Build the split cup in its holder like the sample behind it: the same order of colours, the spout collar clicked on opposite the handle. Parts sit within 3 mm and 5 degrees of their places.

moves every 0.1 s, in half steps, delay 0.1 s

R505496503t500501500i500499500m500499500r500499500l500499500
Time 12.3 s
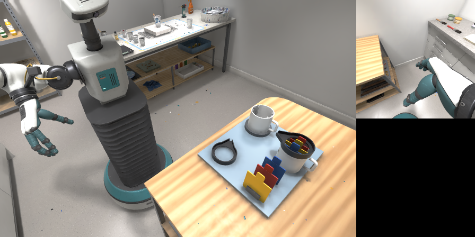C543 R401607353553584506494511401096t515488623i521606624m504606625r487607622l472604602e300569393

R505492503t500512501i500488501m500488500r500488500l500491505
R505484503t500511501i500487501l500492504
R504482501t500515501i500487501m500488500r500489500
Rt500513500i500488500m500488500r500489500l501490504
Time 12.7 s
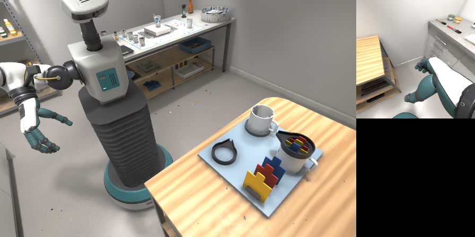C543 R401605353553584506494511401081t515498624i521594625m504596625r487596622l472596607e300567394

Rt500513500i500489500m500488500r500488500l500487502
Rt500512500i500490500m500488500r500488500l500487501
Rt500512500i500489500m500488500r500488500l500490500
Rt500510500i500488500m500488500r500488500l500490499
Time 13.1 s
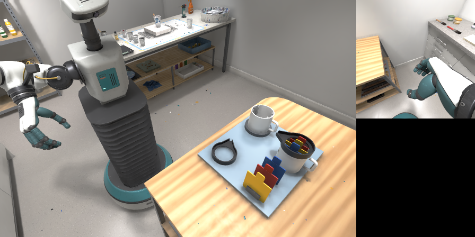C543 R401605353553584506494511401053t515514624i521581626m504582625r488582622l473580609e300565395

Rt500509500i500487500m500488500r500488500l500489500
R505494505t500509500i500487500m500488500r500488500l500489500
R507492505t500510500i500494500m500489500r500489500l500495500
R507494505t500509500i500495500m500494500r500494500l500495500
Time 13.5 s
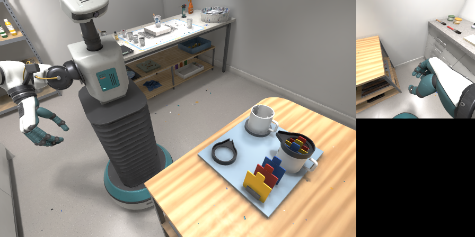C543 R401604353553584506494511401026t515525625i521565626m504566626r487567622l473568609e300565395

Rt500504500m500497500r500497500
Rt500503499i500496499m500498499l500497500
Rt501512496i500492497m500496498r500499500
Rt500501500i500499500m500499500
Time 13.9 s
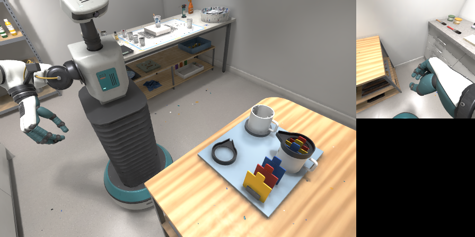C543 R401604353553584506494511401014t515532624i521561625m504561625r488562622l472564609e301562396

Ri500502501m500501501 B500501503
Rm500502501 B501502511
B501504522
B502507534
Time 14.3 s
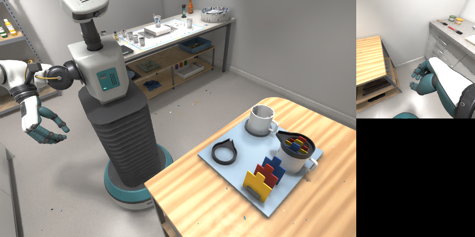C543 R404604354553584507496511401013t515533624i521561626m504561625r488562622l472564609e302562395

B502509544
B503511554
B504513563
B504514569
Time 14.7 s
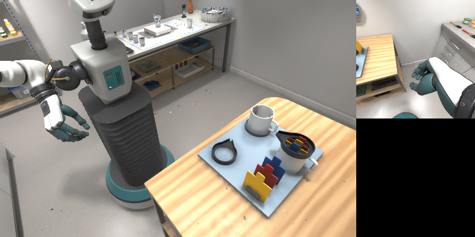C543 R422604356552584514509511401014t515533624i521561626m504561625r488562622l472564609e314562385

B504516576
B504516580
B504517583
B504517584
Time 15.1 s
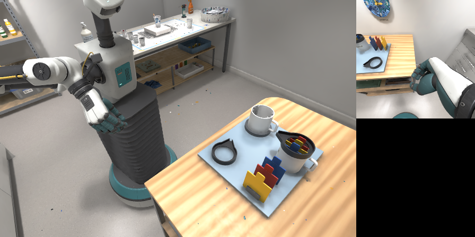C543 R452604366547584525530511405014t515533624i521561626m504561625r488562622l472564609e339562371

B504517583
B504517580
B504516577
B503515572
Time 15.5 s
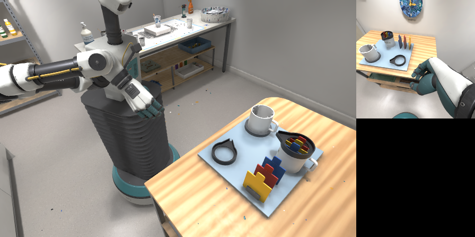C543 R480604383540584535552511415014t515533624i521561626m504561625r488562622l472564609e369562362

B503513565
B503512558
B503509548
B502507537
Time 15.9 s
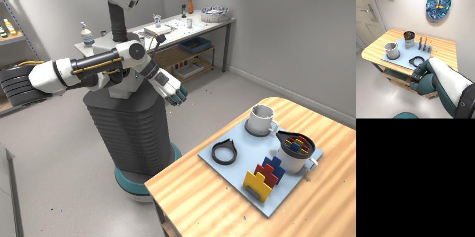C543 R499604401533584542566511426014t515533624i521561626m504561625r488562622l472564609e395562359

B501505526
B501503515
hold
hold
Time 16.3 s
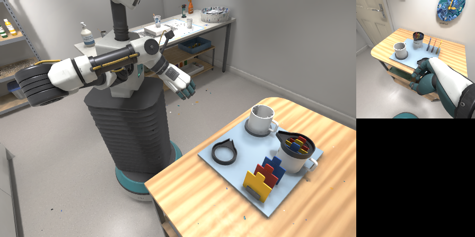C543 R505604408530584544571511430014t515533624i521561626m504561625r488562622l472564609e406563360

hold
hold
hold
hold
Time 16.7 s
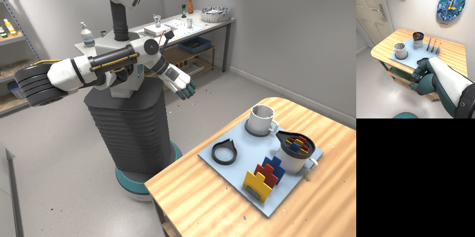C543 R504604408530584544571511430014t515533624i521561626m504561625r488562622l472564609e406562360

hold
R501498506502500502500
R500498510505500503500
R500500516507498505500
R499500521509498504500
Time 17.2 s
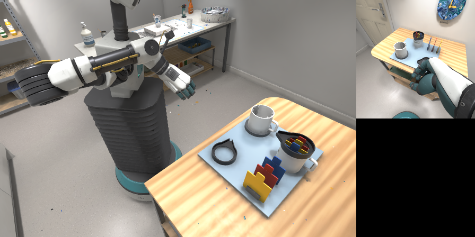C543 R504605408529584546571513431014t515533624i521561626m504561625r488562622l472564609e406562360

R499502523513498505500
R498504525518498508500
R498504529521498510500
R497502533523498511500
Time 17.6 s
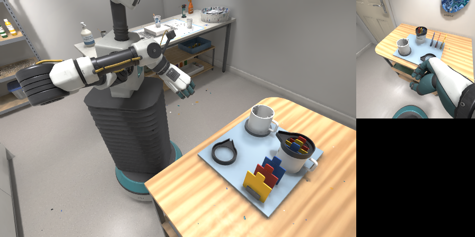C543 R504605412526581553571522433014t515533624i521561626m504561625r488562622l472564609e408563359

R498500537525498513500
R500498537527500512500
R503496538532500513500
R503492538534502515500
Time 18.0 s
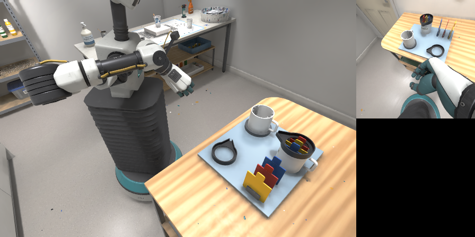C543 R503606419519572567569539439014t515533624i521561626m504561625r488562622l472564609e410562359

R505490538537504516500
R509486537539506516500
R514484536542508515500
R519480530545510516500
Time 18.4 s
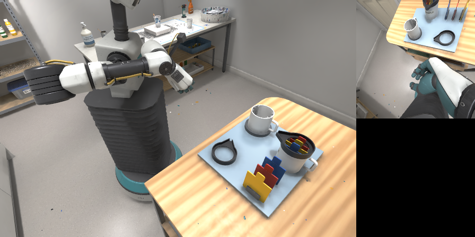C543 R504604427514555582563560449014t515533624i521561626m504561625r488562622l472564609e413561359

R524478525545512516500
R531476518545514518500
R540476511547518518500
R546478504550524519500
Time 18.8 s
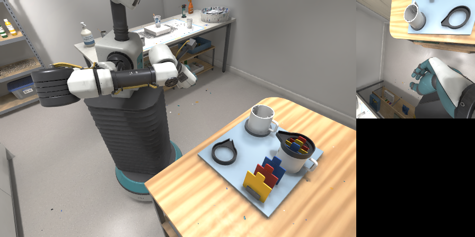C543 R509599432516530594551579466014t515533624i521561626m504561625r488562622l472564609e418563358

R552482494550528519500
R559486480548530522500
R567490468549534524500
R574496456549540524500
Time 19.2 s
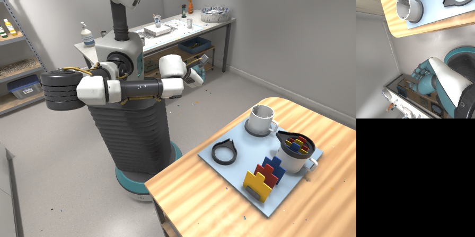C543 R520595430531500595535593488014t515533624i521561626m504561625r488562622l472564609e422565356

R577502441549546524500
R579506424549550524500
R580508403549558526500
R579504381553564525500
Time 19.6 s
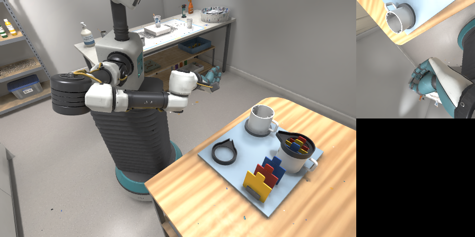C543 R536595417559478577519597513014t515533624i521561626m504561625r488562622l472564609e426568355

R577490351561576525500
R565462317574586520500
R542430291589594512500
R514410294595588505500
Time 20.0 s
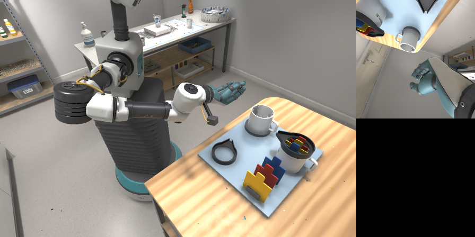C543 R552593386591468527518588544014t515533624i521561626m504561625r488562622l472564609e425574353

R489408318598576496500
R471416347596564490500
R464432371597552486500
R460444388599544485500
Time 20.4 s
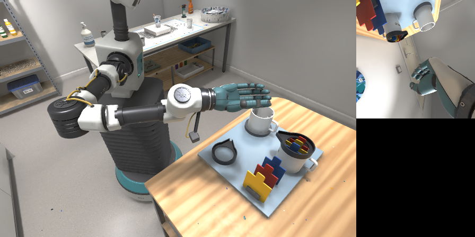C543 R552578346587475457550547573014t515533624i521561626m504561625r488562622l472564609e419586351

R462460406601536485500
R465472426603530484500
R473480445601524485500
R481486463599516485500e535556500
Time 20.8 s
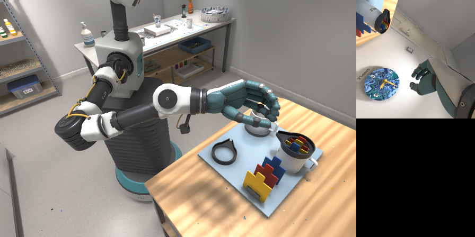C543 R544572324570510430571489570014t515533624i521561626m504561625r488562622l472564609e420598350

R489488478595510484500e546552504
R502502491591502487500
R510490500583498487500
R521492510573494487500
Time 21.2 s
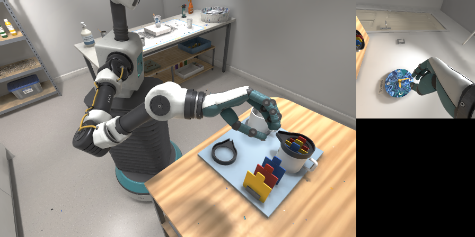C543 R542573319568547444572444541014t515533624i521561626m504561625r488562622l472564609e429609351

R532496513561490490500
R542500513550488493500
R552508513536488496500
R556516512521488501500
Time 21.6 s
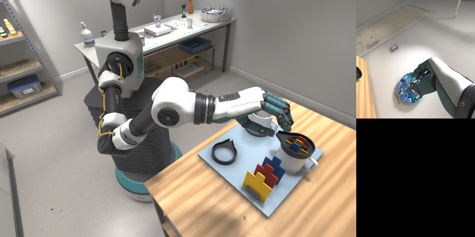C543 R548573321575561474566426515014t515533624i521561626m504561625r488562622l472564609e444615355

R558526509508490508500
R556536512497490515500
R553546515488490521500
R548550520479488525500
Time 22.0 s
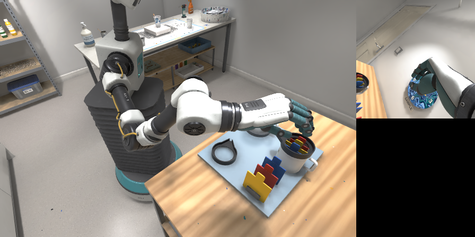C543 R560579324573567486568428513014t515533624i521561626m504561625r488562622l472564609e461617362

R541552526476486528500
R533550529474484531500
R525548529475482533500
R517542531476482530500
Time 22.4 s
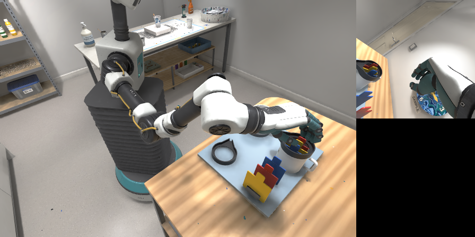C543 R569591327561577482578445530014t515533624i521561626m504561625r488562622l472564609e475614369

R512536532478480530500
R505530532480480527500
R501522531481480525500
R498520529483482522500
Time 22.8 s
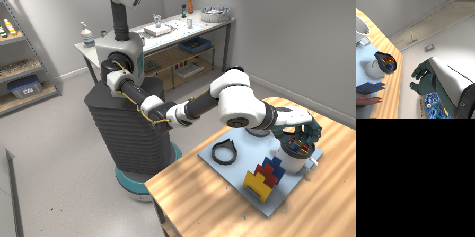C543 R572599333547585477582468548014t515533624i521561626m504561625r488562622l472564609e483609375

R498514527486484518500
R498512525487484515500
R497508521491486512500
R496504517492490512500
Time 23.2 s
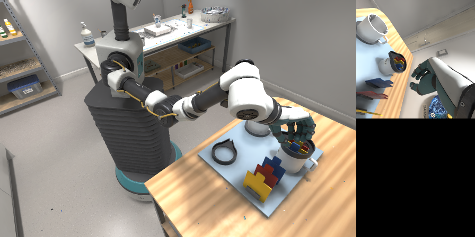C543 R572604338538588473578484560014t515533624i521561626m504561625r488562622l472564609e487606380

R495504513494492510500
R496500511497494505500
R495498507498496502500
hold
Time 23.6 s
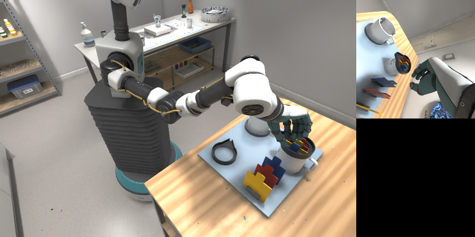C543 R571605340535589472575492565014t515533624i521561626m504561625r488562622l472564609e489604381

hold
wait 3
R495496503
hold
hold
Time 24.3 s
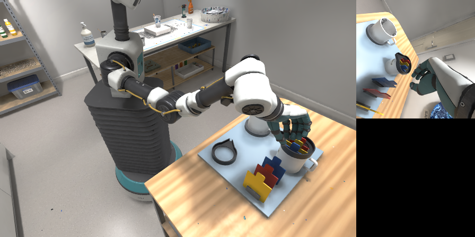C543 R571605340534590472575492566014t515533624i521561626m504561625r488562622l472564609e489604382

hold
R496514501
R496536501
R496558501
R498564500
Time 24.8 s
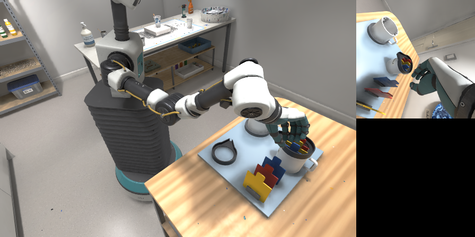C543 R571609340534590472575492566014t515533624i521561626m504561625r488562622l472564609e488607381

R496566501
R496560501
R496548501
R498534502t500505500i500494500m500495500r500494500l500495500
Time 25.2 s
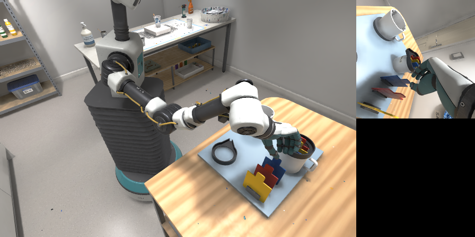C543 R570622339534590472575492566014t515533624i521561626m504561625r488562622l472564609e484617379

R498518502
R497506505t500505500i500493500m500495500r500494500l500495500
R497500503t500505500i500493500m500495500r500494500l500495500
Rt500504500m500495500r500495500l500495500
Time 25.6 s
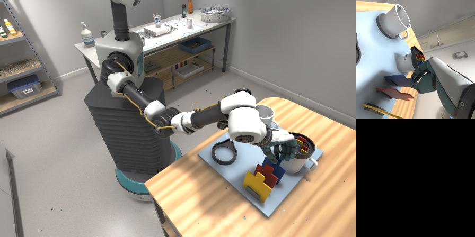C543 R571627339534589472575492566004t515537624i521556626m504557625r488556622l472559609e483621379

R498496502t500501500i500497499m500495500l500495500
Rt500504498i500496498m500500499r500495499l500494500
Rt501509497i499495498m500500499
Rm500501499r500497500
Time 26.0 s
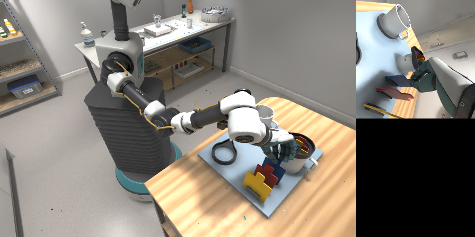C543 R570627339534590472575492566000t515537625i521553626m504553626r487551622l472553609e483621379

Ri499494498m500498499r500498500l501498500
R497482503
R497458503
R492430512
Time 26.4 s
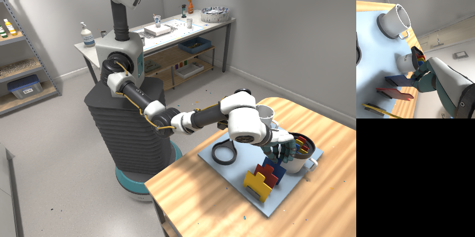C543 R570627339534590472575492566000t515539624i521553626m504554625r487547621l473550610e483620379

R488408527
R477402551
R468410573500502500500
R465426590
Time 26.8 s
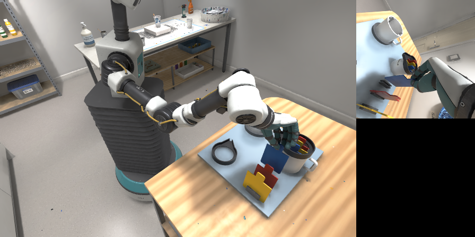C543 R569611344535589472575492566000t515539624i521553626m504554625r487547621l473549609e486615380

R472436601
R488446609
R508462613
R527478617
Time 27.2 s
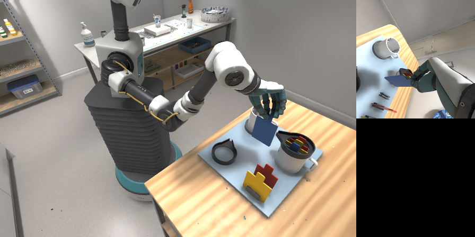C543 R563599363534589471575492565000t515539624i521553626m504554625r487547621l473549609e489617385

R540488618
R544496611
R543500607
R535506588
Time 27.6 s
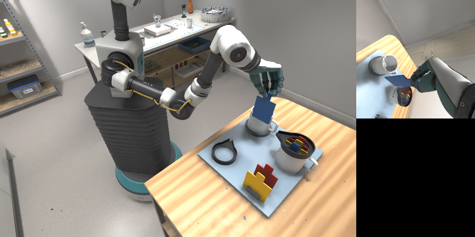C543 R571596385534590471575492565000t515539624i521553626m504554625r487547621l473549609e499618403

R520514561
R507518531
R501512514
hold
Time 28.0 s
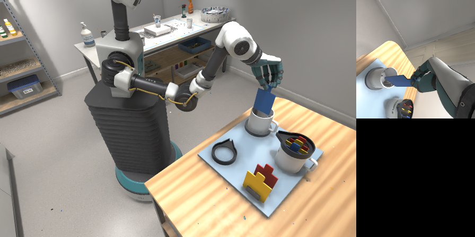C543 R576599398534590471575492565000t515539624i521553626m504554625r487547621l473549609e502620415

hold
hold
R497504505500502500500
R497512507500506500500
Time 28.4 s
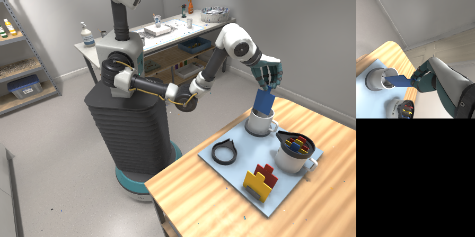C543 R576600399534590471575492565000t515539624i521553626m504554625r487547621l473549609e502620415

R499520506
R499522504
R498532500502500500500
R498544498
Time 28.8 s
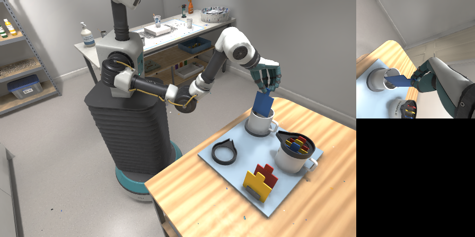C543 R576604399533590471577492563000t515539624i521553626m504554625r487547621l473549609e502623417

R498558498502500500500
R498566500
R497570503
R497562503
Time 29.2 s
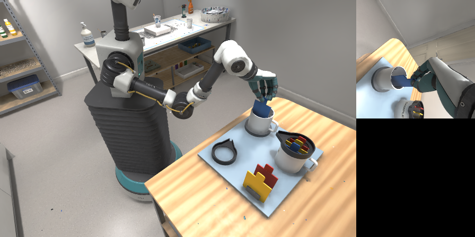C543 R576615399533590472577491563000t515539624i521553626m504554625r487547621l473549609e498632416

R498546502
R498530502t500506498i500495498m500498499
Rt500502500i500498500m500499500
R498498502t500499500i500501500m500501500r500501500l500501500
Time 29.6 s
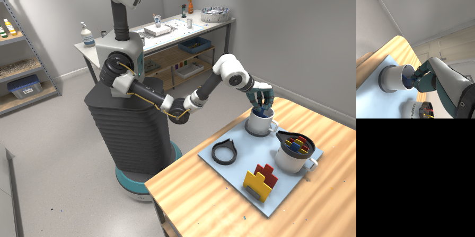C543 R576626399534590472577491563000t515539624i521553626m504554625r487547621l473549609e494640416

Rt500497500i500503500m500503500r500504500l500504500
Rt500497499i500506500m500504499
Ri500507501m500503500
Rt500499500i500508501
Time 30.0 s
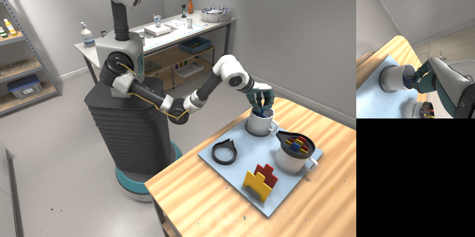C543 R576626399534590472577491563004t515536625i521553626m504557625r487550621l473552609e494640416

Rt500500501i500506499r500508500l500506500
R497492503i500506500
R497486503t500501500l500506500
R498472502t500497500i500503499m500503500r500506500l500507500
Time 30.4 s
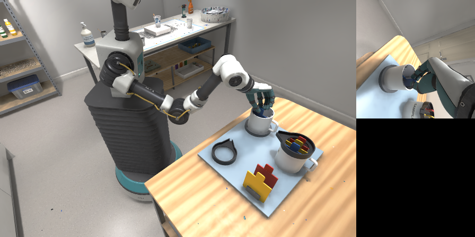C543 R576626399533590472577491563008t515535625i521558626m504558625r487556621l473557609e494640416

R498458502
R496452493
R488458474
R481464445
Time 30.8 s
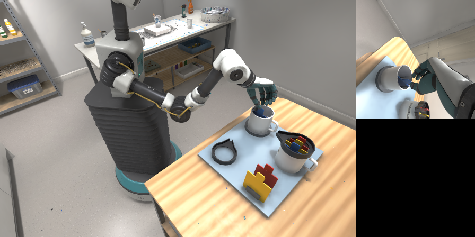C543 R576619398534590472577491563013t514533625i521561625m504561625r487562621l473564609e496635416

R473468418498498498500
R467476401
R463492394
R463502392
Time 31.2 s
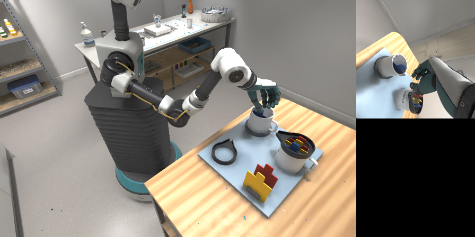C543 R571614383534589471576491564014t514532625i521561625m504561625r487562621l473564609e493631401

R463506392498500498500
R463504392498498498500
R465504393498498498500
R465504393
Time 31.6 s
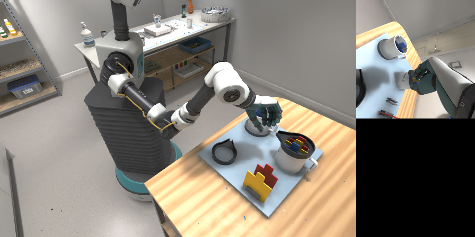C543 R564615361535589471576491564014t514532625i521561625m504561625r487562621l473564609e482629383

R465506393498500498500
R463506394
R464506397498498498500
R471508418
